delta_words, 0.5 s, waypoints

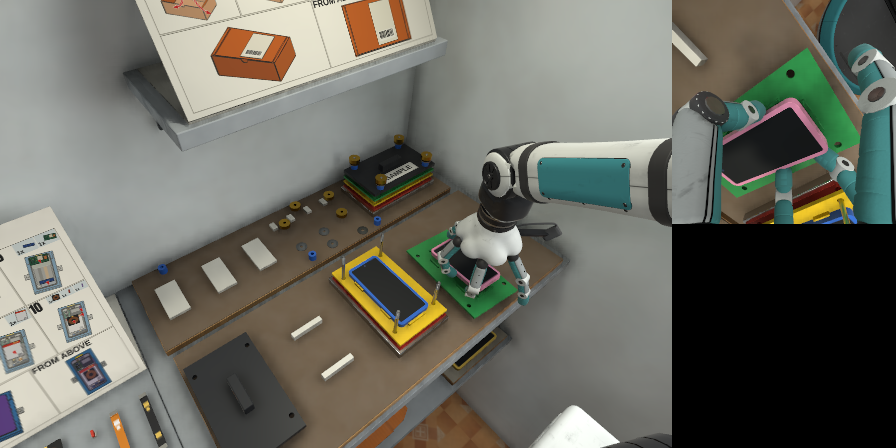R 250 588 464, 2 100 9, -84 7 -54, 62, tips 0 -41 147, 89 -29 145, 22 31 146, -23 31 146, -89 -29 145. Base. Camera 648, -1 70 71, 100 1 0

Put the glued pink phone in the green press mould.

R left 2 down 6 away 2 cw 1 tipleft 2 close 14t500518494i500500500m500487497r501486496l500500500 B500500500
